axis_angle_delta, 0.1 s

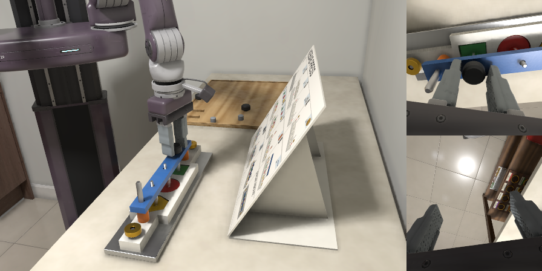R 332 -110 310, 0 0 -100, 0 100 0, 94. L 419 286 94, -1 0 -100, 69 -73 -1, 37. Base. Camera 1166 206 465, -89 17 -42, 22 97 -6

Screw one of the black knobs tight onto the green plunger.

right position: 0.0 0.0 0.0
left position: 0.0 0.0 -0.1; rotation: 0.00 0.00 1.00 28.0
base: 0.0 0.0 0.0
